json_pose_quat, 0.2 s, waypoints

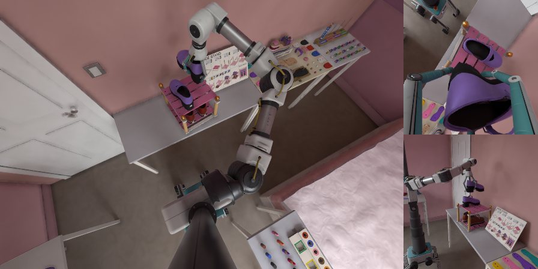R 612 -281 469, 16 2 -99, 98 10 16, 74, tips 0 -55 199, 28 18 199, -35 21 199. Base. Camera 36 -34 1161, 32 -16 -93, -44 -90 0
{"arm": {"position": [0.612, -0.281, 0.469], "rotation": [0.052, 0.666, 0.741, 0.063], "gripper": 0.074, "thumb": [0.000, -0.055, 0.199], "index": [0.028, 0.018, 0.199], "middle": [-0.035, 0.021, 0.199]}, "base": [0.000, 0.000, 0.000]}

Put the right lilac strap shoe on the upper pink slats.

{"arm": {"position": [0.615, -0.311, 0.439], "rotation": [0.056, 0.660, 0.746, 0.065], "gripper": 0.059, "thumb": [0.000, -0.041, 0.198], "index": [-0.002, 0.007, 0.190], "middle": [-0.009, 0.011, 0.193]}}
